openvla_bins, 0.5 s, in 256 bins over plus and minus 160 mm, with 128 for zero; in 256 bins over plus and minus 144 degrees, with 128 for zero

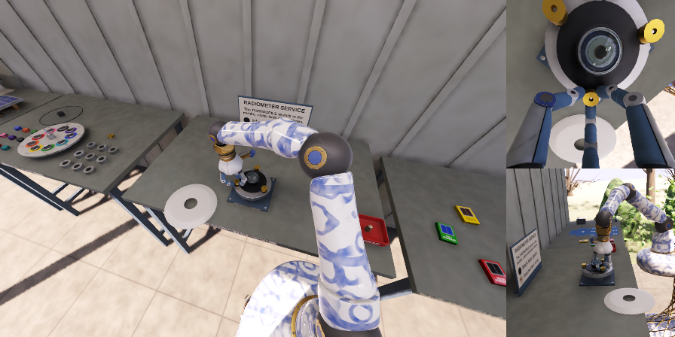R -69 52 740, 13 65 75, -11 76 -64, 21, tips 0 -18 146, 17 8 146, -16 9 146. Base. Head 17 48. Camera 672, 0 -67 -74

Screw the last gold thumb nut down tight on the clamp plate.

128 128 128 135 164 170 6 128 133 126 122 125 125 133 125 124 128 128 128 128 128
